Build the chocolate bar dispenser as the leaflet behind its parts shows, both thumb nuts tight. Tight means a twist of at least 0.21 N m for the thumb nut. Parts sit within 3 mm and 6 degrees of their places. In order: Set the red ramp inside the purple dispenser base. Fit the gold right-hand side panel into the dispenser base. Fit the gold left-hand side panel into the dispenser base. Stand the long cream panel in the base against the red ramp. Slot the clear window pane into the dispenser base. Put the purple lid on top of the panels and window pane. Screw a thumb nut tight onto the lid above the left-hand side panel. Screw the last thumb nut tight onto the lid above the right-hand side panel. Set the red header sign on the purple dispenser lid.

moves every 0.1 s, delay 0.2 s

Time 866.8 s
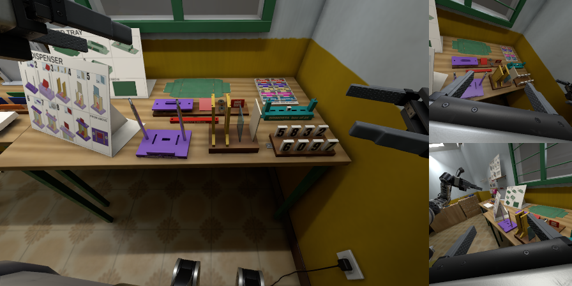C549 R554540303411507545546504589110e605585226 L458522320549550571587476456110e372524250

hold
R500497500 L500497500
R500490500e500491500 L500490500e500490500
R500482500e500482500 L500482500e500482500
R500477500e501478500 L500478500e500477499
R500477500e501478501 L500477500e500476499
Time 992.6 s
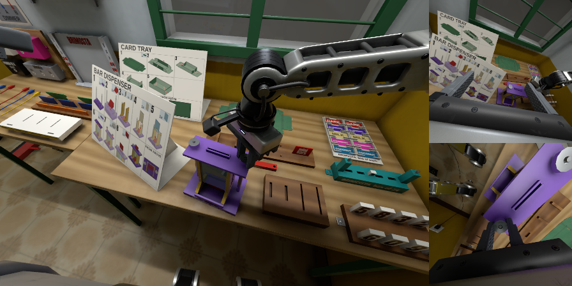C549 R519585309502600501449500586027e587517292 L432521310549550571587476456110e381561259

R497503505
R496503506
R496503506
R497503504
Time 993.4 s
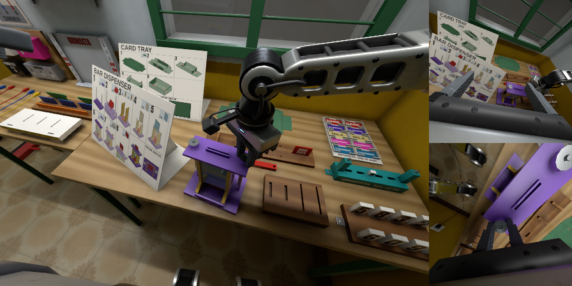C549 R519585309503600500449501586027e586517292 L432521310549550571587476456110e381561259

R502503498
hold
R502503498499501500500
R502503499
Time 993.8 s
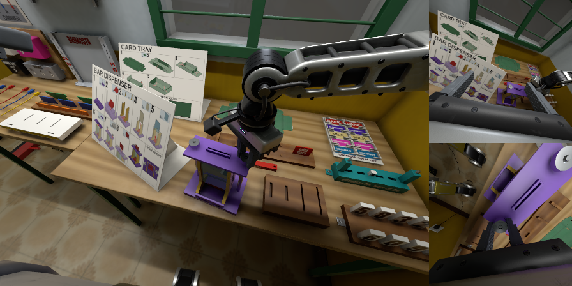C549 R519585309502600502449500586027e587517292 L432522310549550571587476456110e381561259

R502504499
hold
R503504500
R504504501
R504504502
hold
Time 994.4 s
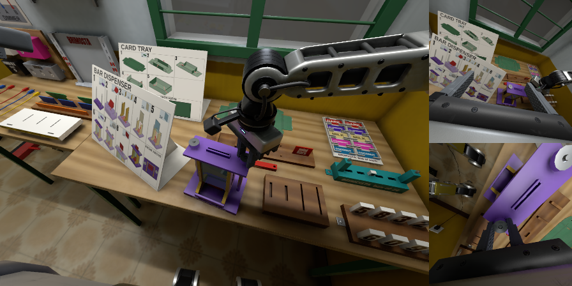C549 R519585309502600501449500586027e588518292 L432522310549550571587476456110e381561259

R506503503
R507504504
R507504505
R507504504
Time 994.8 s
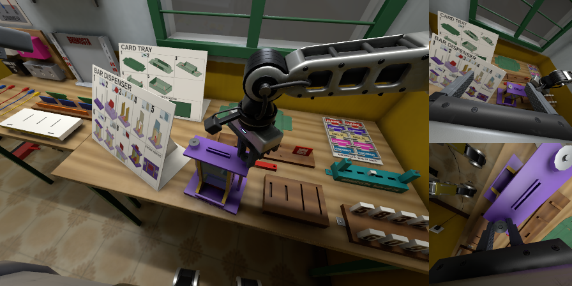C549 R520585309501600500449500586027e588518292 L432522310549550571587476456110e381561259

R507504503
R506504502
R506504501
hold
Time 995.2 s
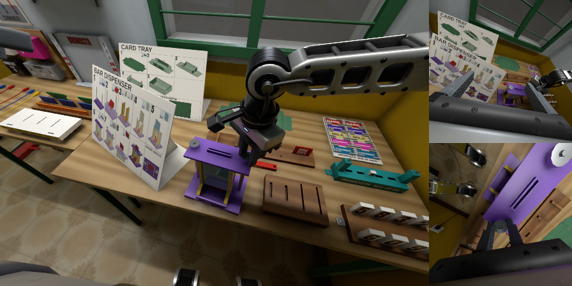C549 R521585310501600500449501586027e589518291 L432522310549550571587476456110e381561260

hold
R505503503
hold
hold
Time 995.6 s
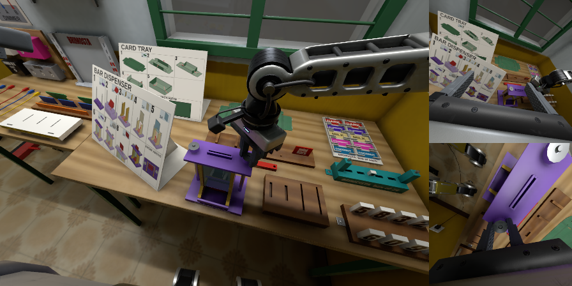C549 R521585310501600500449500586027e589518291 L432522310549550571587476456110e381561260

hold
R504503503501522499500
R504504502501544499500
R504504503501552499500
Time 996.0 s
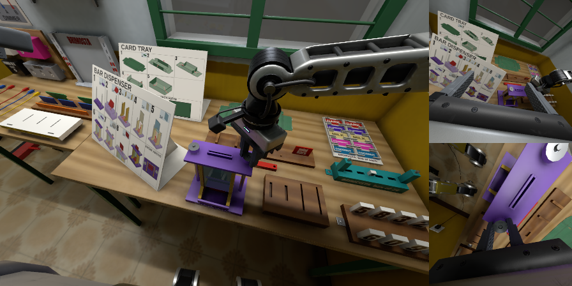C549 R521585310501600500453500588027e589518291 L432522310549550571587476456110e381561260

R504503503501553499500
R504503503501553499500e500495499
R504503503502552499500e499493499
R504503503502552498500
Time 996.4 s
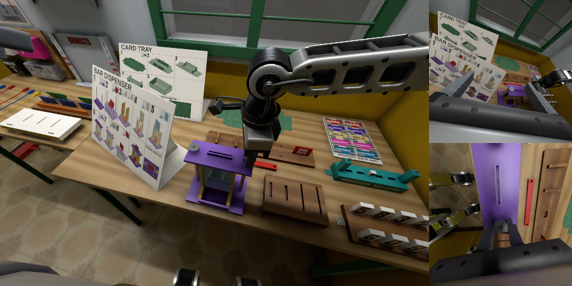C549 R521585309502600499527501596027e589517291 L432522310549550571587476456110e381561259

R504503503501553498500
R503503503501553499500
R503503503502553499500
R503503503502553499500e499494499
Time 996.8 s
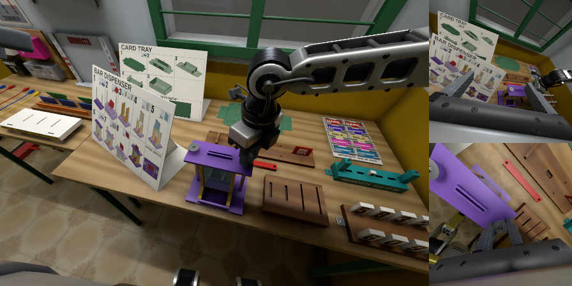C549 R521585309501600498587500550027e588515291 L432522310549550571587476456110e381561260

R504503503501553499500
R504503503501553499500
R503503503501553499500
R503503502501553499500
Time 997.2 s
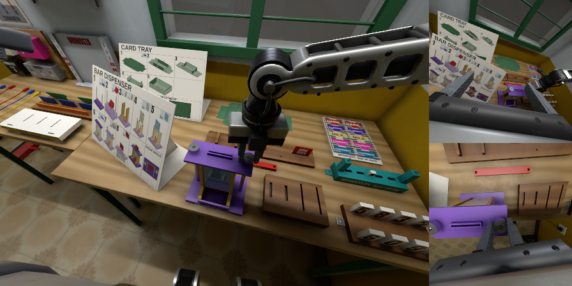C549 R521586310500600498597500474027e588513291 L432522310549550571587476456110e381562260

R503503503501552499500e497493499
R504503503501552499500
R504503503501549499500
R504503503501531499500
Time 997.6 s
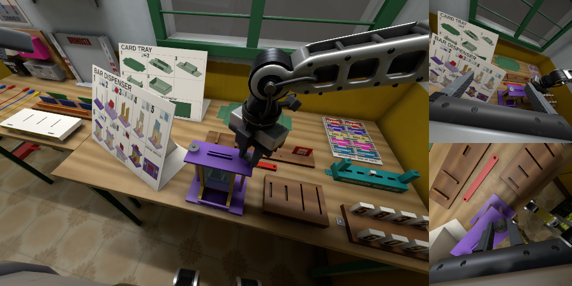C549 R521586309500600499550499414027e587510290 L432522310549550571587476456110e381561260

R504503503501512499500
hold
hold
R501500501500500500500
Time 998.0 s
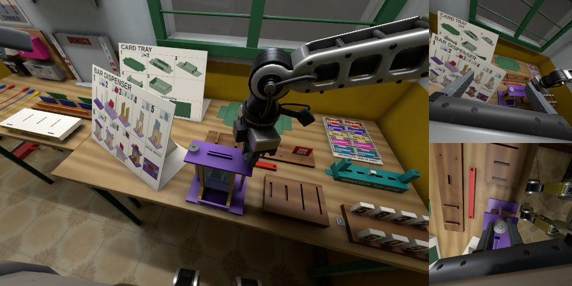C549 R521586309500600499516499401027e587509290 L432521310549550571587476456110e381561260

hold
hold
R501500501
R500500500
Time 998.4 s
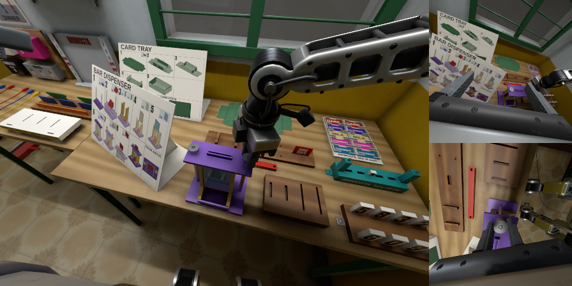C549 R521586309500600499516499401027e587509290 L432521310549550571587476456110e381561259

hold
hold
hold
R500500502500500500511
hold
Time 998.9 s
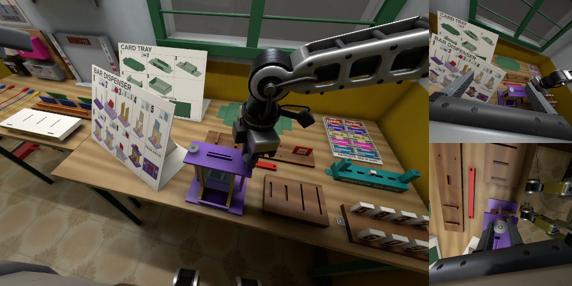C549 R521586309500600499516499401027e587509290 L432521310549550571587476456110e381561259

hold
hold
hold
R502501501500487500500
R503502502500466500500
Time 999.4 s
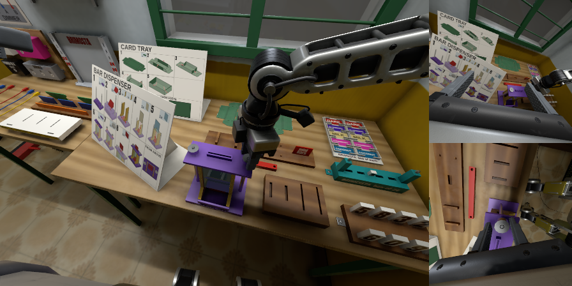C549 R520586309500600499516499401038e587509290 L432521310549550571587476456110e381561259

R503502503500453500500
R502501502500449500500
R501500500500448500500
R500500500500448500500
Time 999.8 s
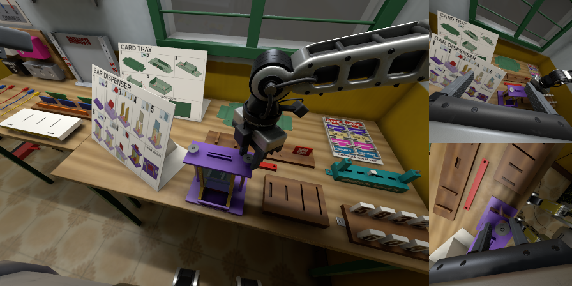C549 R521586310500600499555499417038e588512290 L432521310549550571587476456110e381561259

R500500500499448500500e499502501
R500500500499448499500
R500500500500448500500
R500501500500449500500
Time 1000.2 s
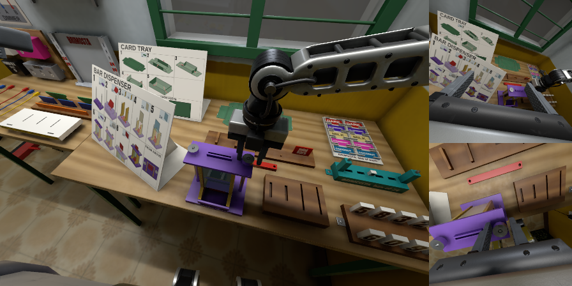C549 R522586310501600498600499490038e588514291 L432521310549550571587476456110e381561259

R500500500499449500500
R501500500499448500500
R502500500500448500500
R502500500500448499500e500500500
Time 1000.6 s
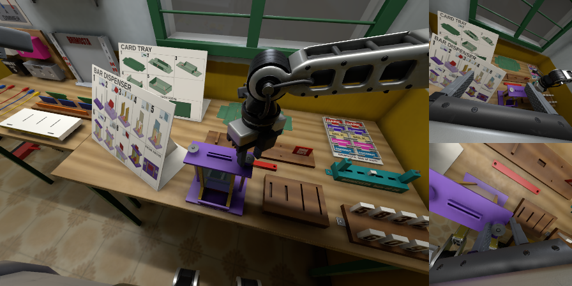C549 R521586310502600499578499563039e589517291 L432522310549550571587476456110e381561259

R502500501499448499500
R501500501499448500500
R501500501500449500500
R501501501500448500500
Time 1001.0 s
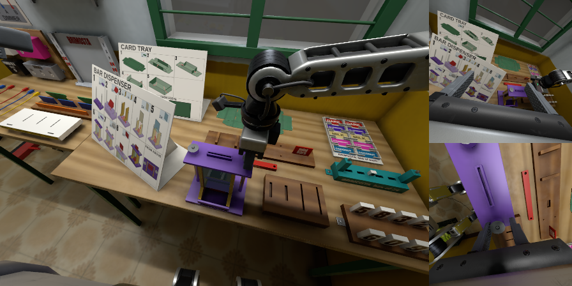C549 R522586310503600500510500600039e589518291 L432521310549550571587476456110e381561259

R500500501499448500500e500501500
R499500500499448500500
R499500500500448500500
R500500500500449500500
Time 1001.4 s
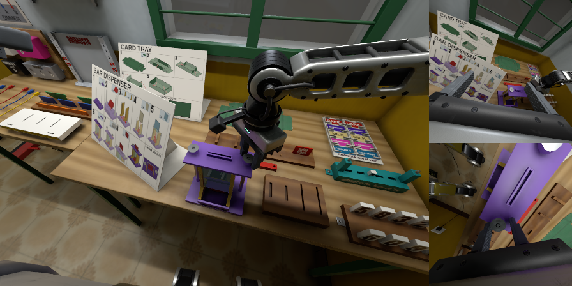C549 R522586310502600501437501577038e589519291 L432521310549550571587476456110e381561259

R501500500499449500500
R500500500499448500500e500501500
R499500500499448500500
R499500500500448500500
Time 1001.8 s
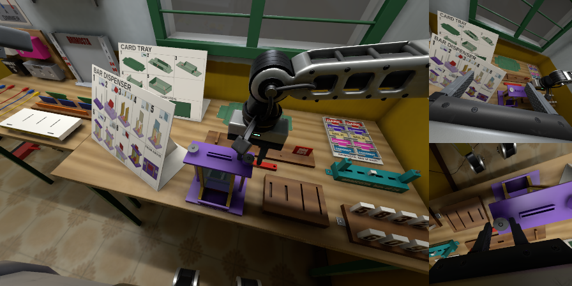C549 R522586310501600501401501510038e590520291 L432521310549550571587476456110e381561259

R500500500500448500500
R501500500499449499500
R502501500499462499500
R502501500500483500500
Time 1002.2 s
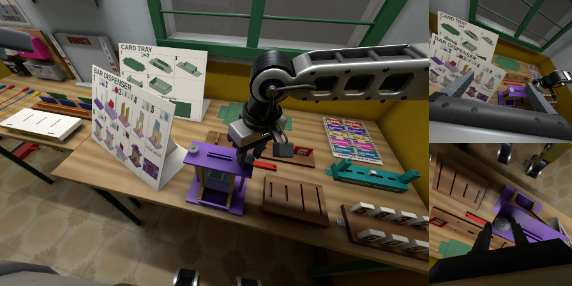C549 R521586310500600501423501437039e590522291 L432522310549550571587476456110e381561259

R502500501
hold
R501500501500500499500
R501500501500500499461
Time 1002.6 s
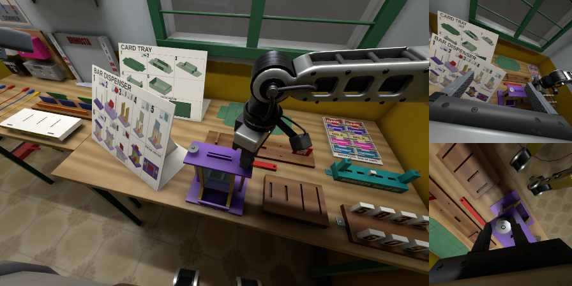C549 R521587310499600501441500420039e591523291 L432522310549550571587476456110e381561259

hold
hold
hold
R501500502501506500500
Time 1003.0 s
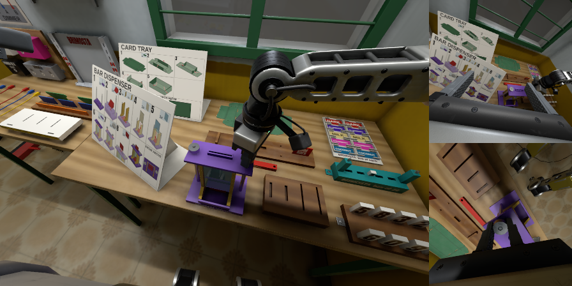C549 R521587310500600500441500419027e591523291 L432522310549550571587476456110e381561259

R501500502501525500500e501495499
R502500502501544500500
R502500503501552500500
R502500503501553500500
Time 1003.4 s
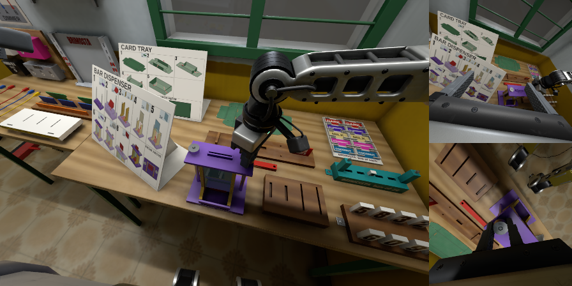C549 R521586310500600501423501436027e590521291 L432521310549550571587476456110e381561259

R502500503502553499500
R502500502502553499500e498493500
R502500502502553500500
R502500503501554500500
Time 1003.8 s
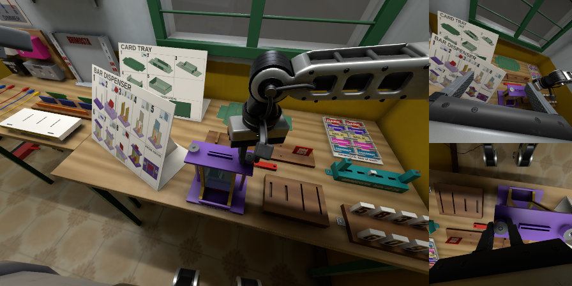C549 R521586310501600501400501508027e590520291 L432521310549550571587476456110e381561259

R502500503501554499500
R502500502501553499500
R502500502502553499500e501493499
R503500502502554499500
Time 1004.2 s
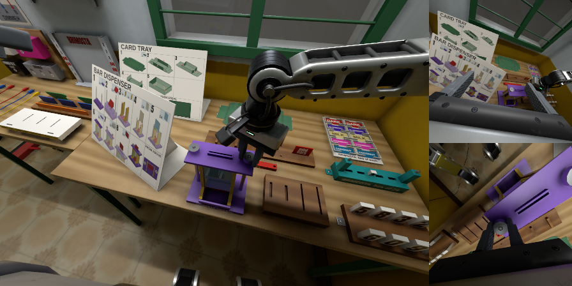C549 R521586310502600500428501569027e589520291 L432521310549550571587476456110e381561259

R503499502502554499500
R503499503502554499500
R503499503502553499500
R502499502502553499500e500494499
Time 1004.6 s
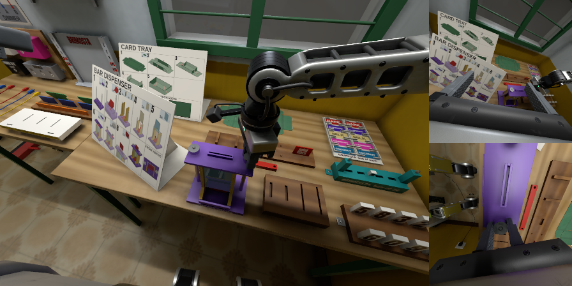C549 R521587309502600499508501600027e589518291 L432521310549550571587476456110e381561259

R502500502501554499500
R502499502501554499500
R502499503502553499500
R502499502502553499500e499493499
